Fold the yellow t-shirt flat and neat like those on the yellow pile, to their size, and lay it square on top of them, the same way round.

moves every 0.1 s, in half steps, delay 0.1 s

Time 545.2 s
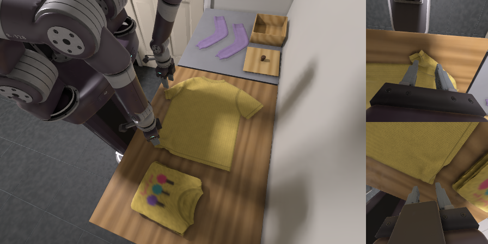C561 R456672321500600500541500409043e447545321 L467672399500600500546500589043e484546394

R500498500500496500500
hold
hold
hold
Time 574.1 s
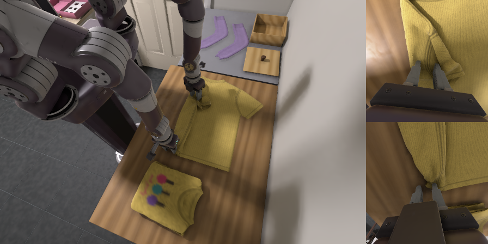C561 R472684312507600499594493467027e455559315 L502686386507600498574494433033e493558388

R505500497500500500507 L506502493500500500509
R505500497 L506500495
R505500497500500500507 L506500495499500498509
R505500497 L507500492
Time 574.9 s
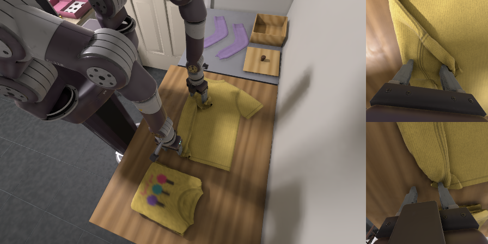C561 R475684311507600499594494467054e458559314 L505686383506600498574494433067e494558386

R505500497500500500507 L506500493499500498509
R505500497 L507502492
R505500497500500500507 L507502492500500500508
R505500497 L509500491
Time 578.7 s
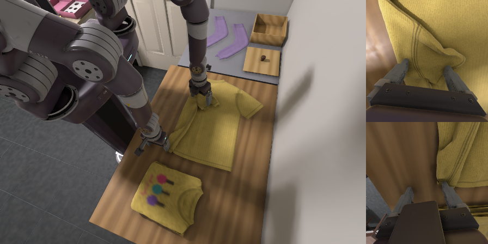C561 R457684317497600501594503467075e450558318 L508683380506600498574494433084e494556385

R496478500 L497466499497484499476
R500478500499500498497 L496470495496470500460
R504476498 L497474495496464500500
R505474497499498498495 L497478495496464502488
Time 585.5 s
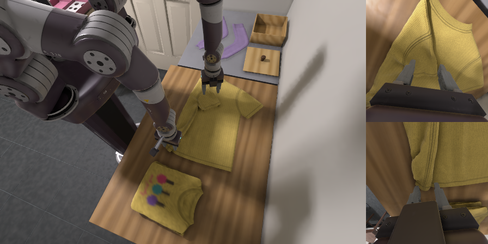C561 R473678314495600500594505467034e459552316 L520674384501600501600499505048e502548388

R500516500499500503500 L497478535500520500491
R500514500 L497482541501520502500
R498512501501500502500 L499484545501518502493
R500512500501500502500 L497488546502518499500
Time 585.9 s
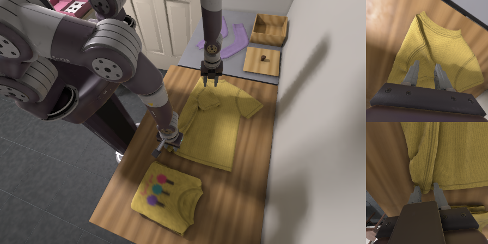C561 R473681314493600500594507467034e461556316 L520669392501600500599499490032e502544394

R497512499 L497490546502518499496
R497510499 L497494541500516500500
R497508499500500500500 L497496535500512500500
L499498521
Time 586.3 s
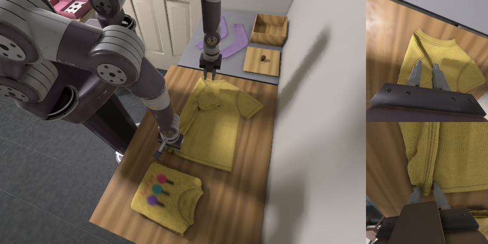C561 R473684314492600501594508467034e462559315 L519668401501600500597499478028e502542402

R500500500500500500497 L499498507502502499500
hold
hold
hold
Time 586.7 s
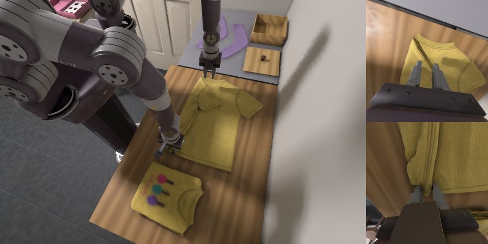C561 R474684314492600501594508467031e462560315 L519668403501600501597499476028e502542404

hold
hold
L497508499499504503508
L496518497500508504517
L496526497500510504500
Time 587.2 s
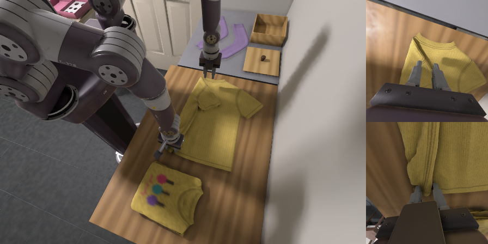C561 R473684314492600501594508467031e462559315 L519669403500600500597500475036e502542404

L496530497500510504504
L495534498500508504500
L496536500499506503500
L496536500
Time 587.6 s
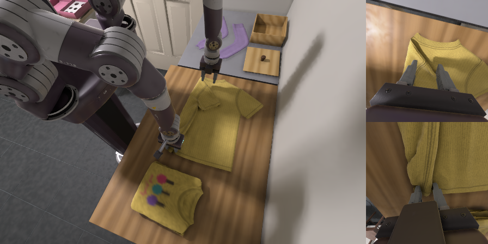C561 R474684314492600501594508467031e462559315 L519676403496600500595504468049e505549404

L496534500500500500500
L497528499
L497522499500500500503
L498510501
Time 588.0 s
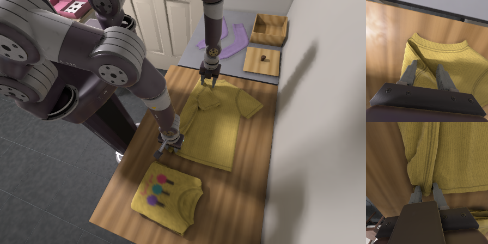C561 R474684314492600501594508467031e462559315 L518683403495600500594505467049e507557404

hold
hold
L497498499
R497498499
hold
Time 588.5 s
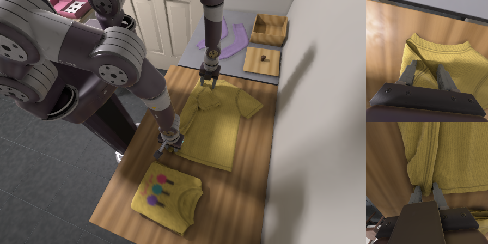C561 R473684314492600501594508467031e462559315 L518685403495600500594504467052e507558404

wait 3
R497500499 L497500499502500499500
R497502499501500502500
hold
R498500501 L500500500
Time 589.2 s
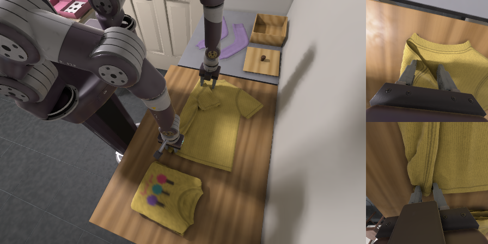C561 R473684314491600501594509467031e462560315 L518685403496600501594504467052e507558403

R498500501500500500497 L498500501500500500505
R500500500 L496500502
R504500498501500502496 L492500502499500498507
R504500498502500504500 L492500502
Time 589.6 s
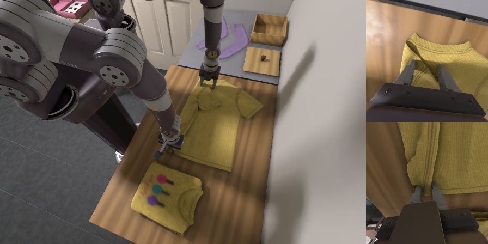C561 R473685314490600501594509467028e462560315 L518686403495600501594505467057e507559403

R503500496500500504495 L492500502500500500506
R503500496 L490500502500500500500
R504500498500500504495 L490500502500500500506
R504500498 L492500502
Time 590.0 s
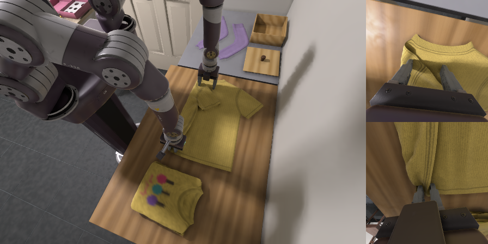C561 R475685313488599501594512467019e463561315 L517686403496600500594504467070e507559404

R504500498502500504496 L492500502499500498506
R504502498502500504500 L490500502
R503502496500500504496 L492500502502500499506
R503500496 L492502502
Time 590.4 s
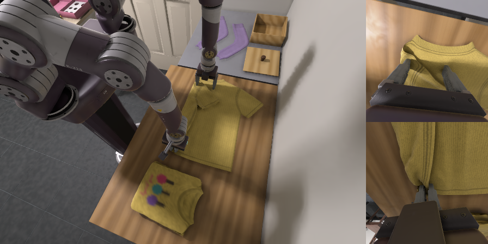C561 R476685313484599502593515467011e464562315 L515686404497600500594503467082e507559404

R504502498501500502500 L492502502500500500506
R505502497502500504500 L490498502
R505502497 L490500502
R502502499499500503500 L494500501499500498500
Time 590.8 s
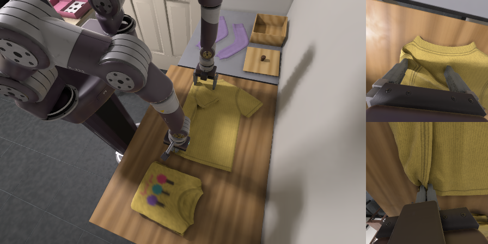C561 R477685313482598502593518467007e465563314 L514686404497600500594503467094e507559405

hold
hold
hold
R499500498501500497505
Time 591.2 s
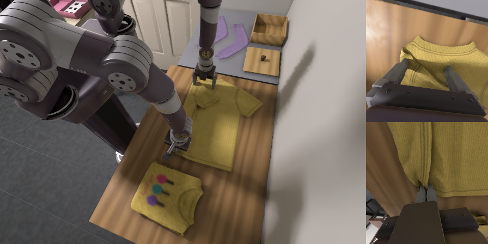C561 R477685312480598502592519467007e465563314 L513687405498600500594502467094e507559405

hold
R497500499500498496500
R494500501498498492500
R490500502498500487505
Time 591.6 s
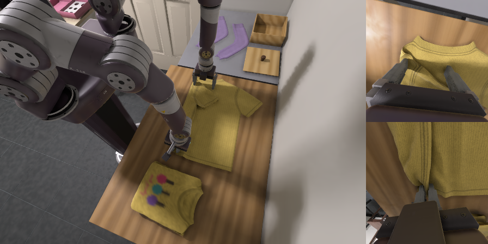C561 R477685312482598502593518468012e465563314 L513687405498600500594502467094e507559405

R488500503498500487500
R489500501498500487504
R490500502498500487500
R490500502499500489505
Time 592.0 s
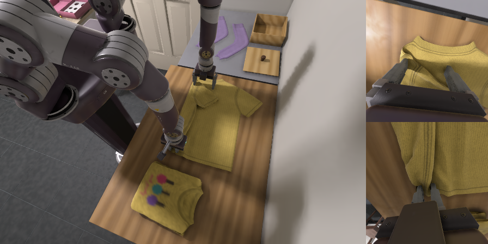C561 R476685313491600501594509468021e463561315 L513687405498600500594502467094e507559405

R490500502498500492500
R489500501500500496505
R490498502
R492498502
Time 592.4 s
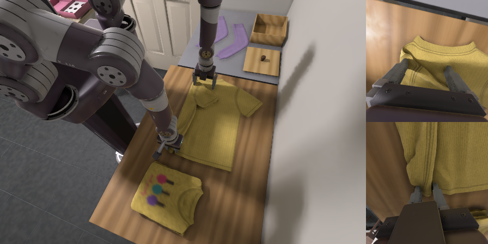C561 R474685314497600501595503468031e461560315 L513687405498600500594502467094e507559405

hold
hold
hold
hold
R498486501499500498503 L497488499502498499497
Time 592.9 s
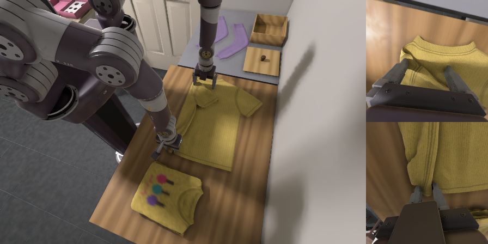C561 R473685314497600501595503468031e461559315 L513687404498600500594502467094e507559405

R500474500498502496506 L497476499501498497500
R499466498498502496500 L500466500500496496497
R499462498498502496504 L498464501500494496495
R502462499499502498500 L499462498501494497500
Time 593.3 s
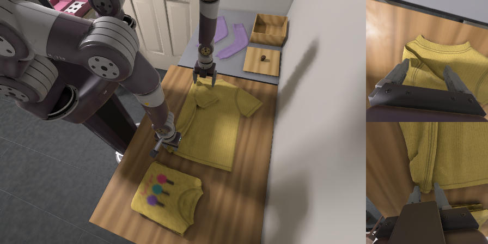C561 R473679314499600500594501467041e460555315 L513681405500600500595500469085e506555405

R504464498500504500503 L503462496502492499494
R509464496500508500500 L508462494500490500500
R515464495500510500500 L513462490500488500492
R522466494500514500500 L518464487500486500500
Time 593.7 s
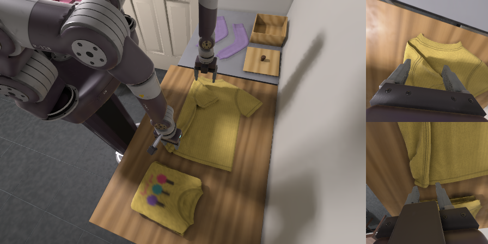C561 R476671313500600500592500462044e457546316 L515672403501600500597499477072e503545404

R527468492501516502504 L522464485501484502492
R532470489501518502500 L529466482500484500500
R534476488500520500500 L531470481500484500492
R537480489500522500500 L533474480500482500500
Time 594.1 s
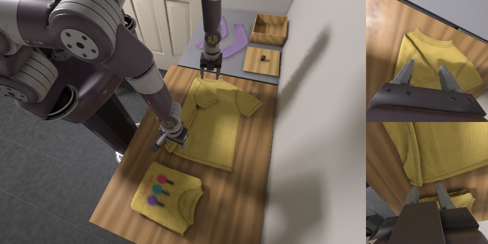C561 R482665311500600500587500451048e457543315 L521666400500600500599500487055e502541402

R535484490500522500500 L533478480500482500494
R531488490500520500500 L527482483500486500500
R527490492499516498500 L524486484500488500500
R515494495 L514492491
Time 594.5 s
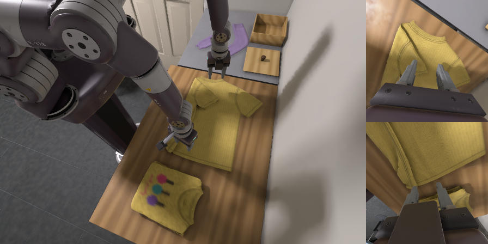C561 R490662309500600500578500437048e459542314 L528662396500600501600500500050e501539400

R505496497500502500500 L503496496
hold
hold
hold
hold
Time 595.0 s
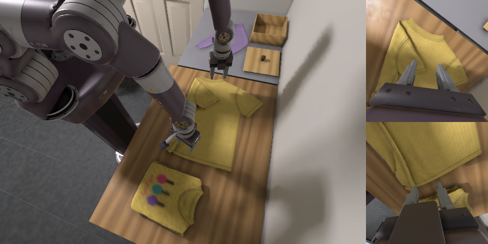C561 R491662309499600500577500437048e459542313 L529662396500600501600500501050e501539399

B504502500
B514509500
L500500500500498500500 B526518500
B536524500
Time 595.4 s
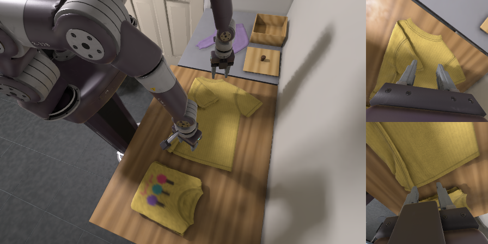C561 R494661309500600500577500437048e462543314 L532661396501600501600499501050e504540400

L509506505498500501500 B540526500
B536523500
B526516500
B511507500
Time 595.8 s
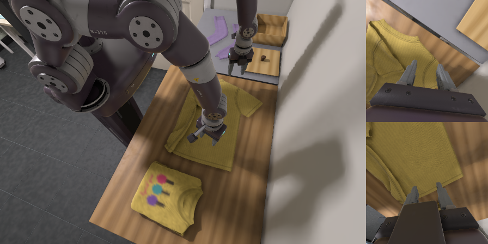C561 R515662314499600500577501437048e480543319 L553663402499600500600501501050e522540405

hold
hold
hold
hold
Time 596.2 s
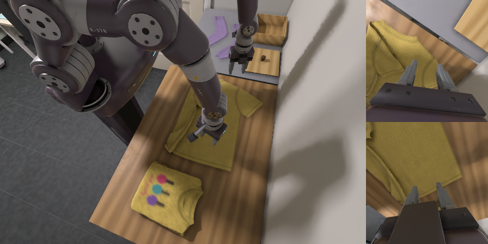C561 R513661314500600500577500437048e483542319 L552661401501600500600499501050e524539405

hold
hold
hold
hold
